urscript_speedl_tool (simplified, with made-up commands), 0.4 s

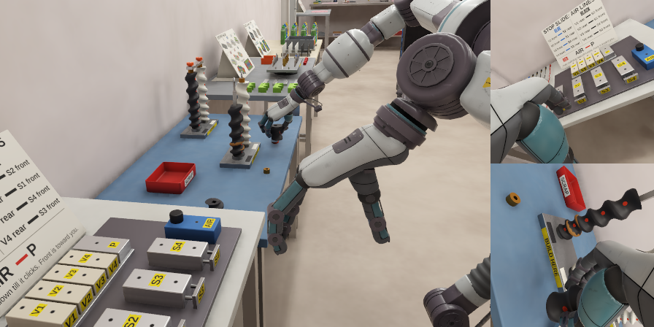R 100 577 1643, -15 87 47, -95 0 -31, 37, tips 21 27 153, 33 83 154, 8 87 154. L 108 334 506, 0 100 0, 100 0 0, 119, tips 22 14 152, 30 -130 154, 6 -130 154. Base. Camera 664, -1 40 92, 100 4 0

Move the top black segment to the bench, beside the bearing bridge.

right: speedl(in_tool([0.008, 0.000, 0.017, 0.00, 0.00, 0.00]), a=5)
right: rq_move(206)
right: set_thumb([0.000, 0.000, 0.000])
right: set_index([0.000, 0.000, 0.000])
right: set_middle([0.000, 0.000, 0.000])
left: speedl(in_tool([0.000, 0.000, 0.000, 0.00, 0.00, 0.00]), a=5)
left: rq_move(0)
left: set_thumb([0.000, 0.000, 0.000])
left: set_index([0.000, 0.000, 0.000])
left: set_middle([0.000, 0.000, 0.000])
set_base([0.000, 0.000, 0.000])
